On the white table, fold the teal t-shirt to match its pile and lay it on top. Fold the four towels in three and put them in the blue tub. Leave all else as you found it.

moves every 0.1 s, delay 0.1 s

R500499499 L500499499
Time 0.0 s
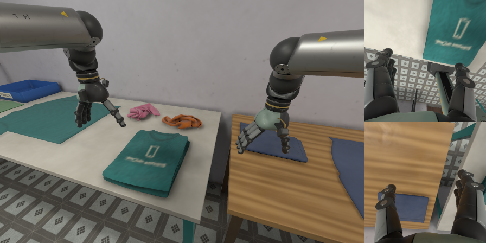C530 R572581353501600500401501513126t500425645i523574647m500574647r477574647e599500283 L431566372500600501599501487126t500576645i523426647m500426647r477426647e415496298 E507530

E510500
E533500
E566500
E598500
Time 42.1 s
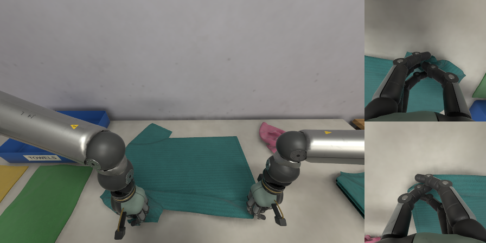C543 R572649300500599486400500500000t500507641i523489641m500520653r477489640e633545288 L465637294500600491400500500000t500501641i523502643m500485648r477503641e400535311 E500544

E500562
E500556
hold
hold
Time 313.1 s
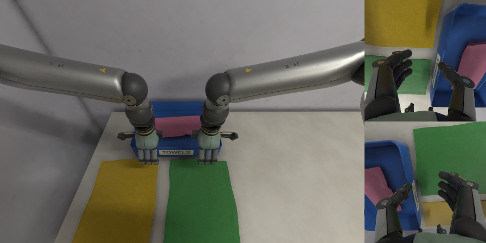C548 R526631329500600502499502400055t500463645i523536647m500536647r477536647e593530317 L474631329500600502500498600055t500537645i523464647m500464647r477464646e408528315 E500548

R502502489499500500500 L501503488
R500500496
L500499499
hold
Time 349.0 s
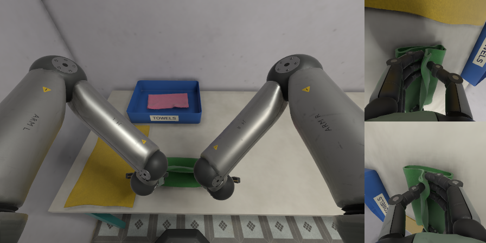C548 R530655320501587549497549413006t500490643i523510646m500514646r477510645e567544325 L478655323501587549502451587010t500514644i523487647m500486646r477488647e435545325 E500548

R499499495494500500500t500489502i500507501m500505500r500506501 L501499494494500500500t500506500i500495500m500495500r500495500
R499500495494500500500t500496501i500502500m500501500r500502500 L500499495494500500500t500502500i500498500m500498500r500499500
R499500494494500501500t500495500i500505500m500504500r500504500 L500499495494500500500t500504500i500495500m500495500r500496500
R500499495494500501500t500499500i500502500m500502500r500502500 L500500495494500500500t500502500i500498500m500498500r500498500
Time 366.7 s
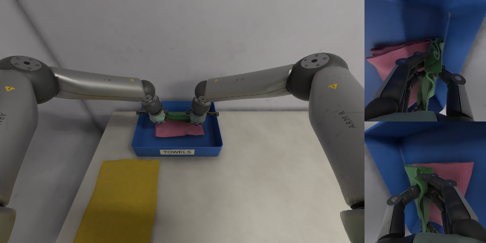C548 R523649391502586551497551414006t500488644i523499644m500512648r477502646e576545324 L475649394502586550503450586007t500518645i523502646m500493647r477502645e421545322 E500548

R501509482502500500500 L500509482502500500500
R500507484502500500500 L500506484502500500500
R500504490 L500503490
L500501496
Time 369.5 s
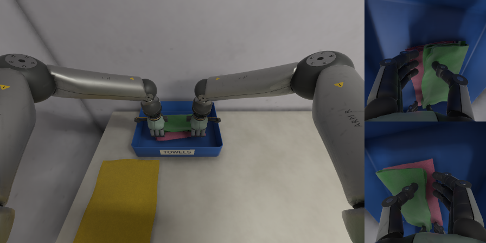C548 R523651376500597523498523403031t500475645i523524647m500524647r477524647e576542324 L475651376501597523502477597029t500524645i523478646m500477647r477477647e422543322 E500548

R500495493494500500500t500493500i500507500m500507500r500506500 L500496493494500500500t500507500i500493500m500494500r500494500
R500496496496500500500t500490500i500510500m500510500r500510500 L500497495496500500500t500510500i500490500m500490500r500491500
Rt500490500i500509500m500510500r500509500 Lt500511500i500489500m500489500r500489500
Li500492500
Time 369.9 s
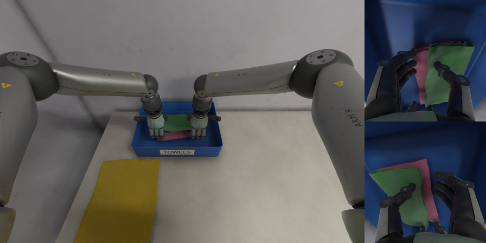C548 R523650374500599516498516401045t500468645i523531647m500531647r477531647e575542324 L475650374500599516502484599042t500531645i523470647m500471647r477471647e423542323 E500548

hold
Rm500501500
R500496498t500499500r500501500 L501496499
R500489498499499500500 L500489498499498500500
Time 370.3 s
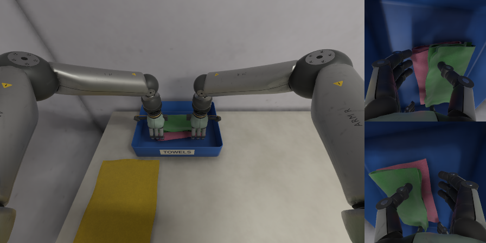C548 R523650374500599516498516401055t500463645i523535647m500536647r477535647e575542324 L475650374500599516502484599054t500537645i523464647m500465647r477465647e423542323 E500548

R499480497498497500500 L499482498498497500500
R498474496498497500500 L498478497498497500500
R494472495498497499500 L496476496498497500500
R488472494497497499500 L493474494497497500500
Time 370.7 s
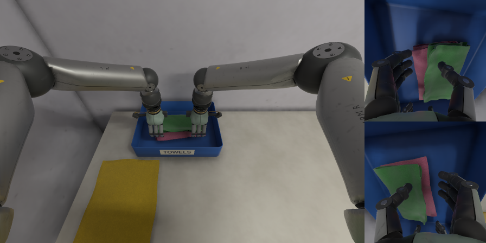C548 R522641373500599513501513401055t500462645i523535647m500536647r477536647e575536323 L474642373500599513498487599055t500537645i523464647m500465647r477464647e421537321 E500548

R481475491497497500500 L488474493497498499500
R473480490498498500500 L481478491498498499500
R468485489498498500500 L476483489498497500500
R465491488497497500500 L473488488497497500500
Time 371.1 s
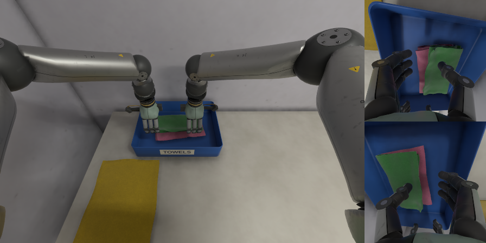C548 R512631370500600510505510401055t500462645i523535647m500536647r477536647e568532323 L467632370500600510495490599055t500537645i523464647m500465647r477464647e413532318 E500548

R464495488497497500500i500501500 L471492488497497500500t500501500m500499500e480494490
R464498489498497499500 L470496489498497500500e480494489
R465499490498497500500 L470498489498497500500e481499490
R467500491498497500500 L471500489497497500500
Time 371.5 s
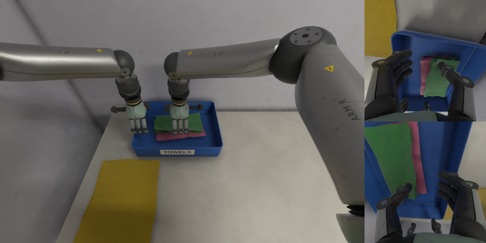C548 R497630365500600506510506401055t500462645i523536647m500536647r477536647e554533323 L455630366500600506490494599056t500537645i523464647m500464647r477464647e404530313 E500548

R469501491498497500500 L474500491497497500500
R471502492498497500500 L476501491498498500500
R474501493498497500500 L479502492498498500500
R478501493498498500500 L482502493497497500500
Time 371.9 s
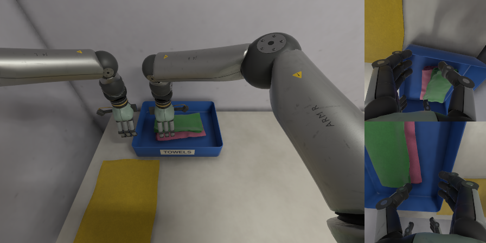C548 R483630362500600502514502401055t500462645i523536647m500536647r477536647e541535321 L443630362500600503486497599056t500537645i523464647m500464647r477464647e396531308 E500548

R484501495498498501500 L486501494498497501500
R493500497
hold
L502498500500500500500
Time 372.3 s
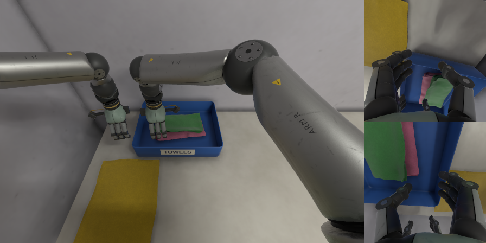C548 R477631361500600500517500401055t500462645i523536647m500536647r477536647e537536320 L438631361500600500483500599056t500537645i523464647m500464647r477464647e395532307 E500548

hold
hold
hold
hold
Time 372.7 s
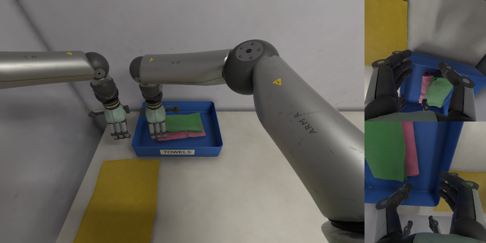C548 R477631361500600500517500401055t500462645i523536647m500536647r477536647e536536320 L438631361500600500483500599056t500537645i523464647m500464647r477464647e395532307 E500548

hold
R503499499
hold
hold
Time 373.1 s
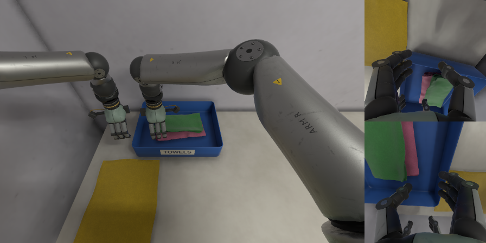C548 R478631361500600500517500401055t500462645i523536647m500536647r477536647e537536320 L438631361500600500483500599056t500537645i523464647m500464647r477464647e395532307 E500548

hold
R501499498 L501499498 B498500500
B492501500
B481501500
B470502500
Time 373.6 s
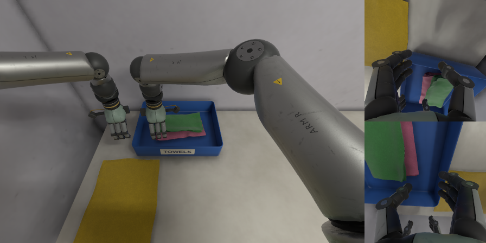C548 R478631360500600500517500401055t500462645i523536647m500536647r477536647e537536317 L438631360500600500483500599056t500537645i523464647m500464647r477464647e394531304 E500548

B459502500
R501497495 B451503500
B444504500
B439504500
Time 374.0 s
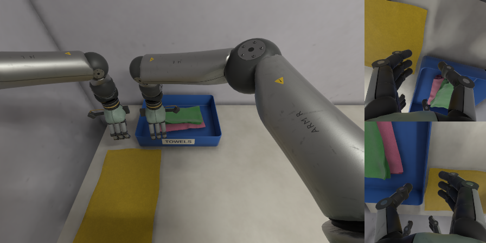C548 R477631360500600500517500401055t500462645i523536647m500536647r477536647e537536317 L438631360500600500483500599056t500537645i523464647m500464647r477464647e394531303 E500548

B435504500
B434504501
B436504501
B437503500
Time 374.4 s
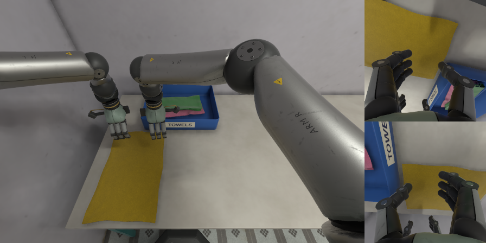C548 R478631361500600500517500401055t500462645i523536647m500536647r477536647e537536317 L438631361500600500483500599056t500537645i523464647m500464647r477464647e394532304 E500548

B442503500
B449503500
B456503500
B467502500
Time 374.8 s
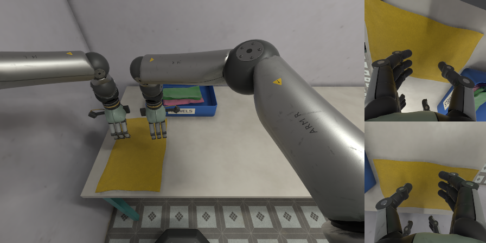C548 R478631361500600500517500401055t500462645i523536647m500536647r477536647e536536319 L438631362500600500483500599056t500537645i523464647m500464647r477464647e395532306 E500548

B477502500
B488501500
hold
hold
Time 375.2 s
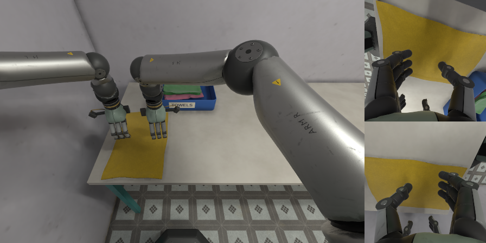C547 R478631362500600500517500401055t500462645i523536647m500536647r477536647e537536321 L438631362500600500483500599056t500537645i523464647m500464647r477464647e395532309 E500548

hold
hold
hold
hold
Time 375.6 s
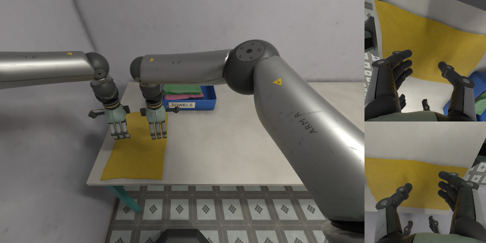C548 R478631361500600500517500401055t500462645i523536647m500536647r477536647e537536320 L438631361500600500483500599056t500537645i523464647m500464647r477464647e394531307 E500548

hold
hold
hold
L501499499
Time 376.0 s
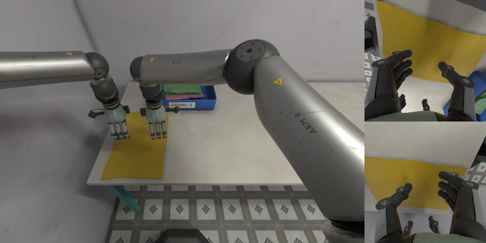C548 R478631361500600500517500401055t500462645i523536647m500536647r477536647e537536320 L438631361500600500483500599056t500537645i523464647m500464647r477464647e394532307 E500548

R501502498 L500502499
R500509499 L499509500
R498517501 L498517501
R497522502 L498521501
